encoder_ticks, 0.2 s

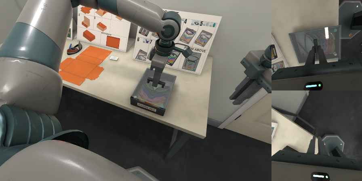R joints 102 34 -93 111 -80 90 -48, 547 -127 138, 0 0 -100, -82 -58 0, 12. L joints 111 37 -115 117 102 -75 -8, 522 178 79, -4 3 -100, -99 -14 3, 14. Torso joints 583. Base. Camera 121 41 523, 54 34 -77, 52 -85 0
3207,2429,992,3314,1141,3070,1503,12,3311,2467,745,3377,3204,1196,1962,14,583,0,0,2048

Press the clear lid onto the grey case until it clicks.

3207,2429,991,3313,1141,3070,1502,12,3305,2479,746,3392,3181,1215,1972,0,583,0,0,2048
